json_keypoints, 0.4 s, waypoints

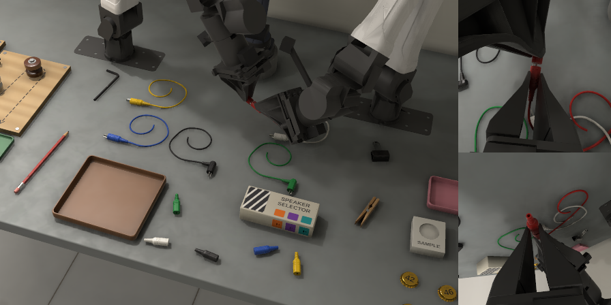R 166 26 62, 9 51 -85, -85 48 20, 12. L 179 63 57, -4 -75 -66, -84 39 -38, 12. Camera 1124 267 938, -66 -19 -73, -30 95 3
{"right": {"points": [155.6, -35.2, 164.9, 179.8, 18.7, 59.3, 152.9, 33.9, 65.6]}, "left": {"points": [184.0, 153.2, 136.5, 165.6, 69.5, 51.0, 192.2, 57.2, 63.2]}}

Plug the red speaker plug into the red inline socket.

{"right": {"points": [155.2, -34.7, 164.8, 177.5, 20.6, 59.8, 154.3, 33.5, 65.1]}, "left": {"points": [181.5, 150.8, 136.1, 167.4, 64.6, 53.2, 185.4, 56.3, 61.5]}}
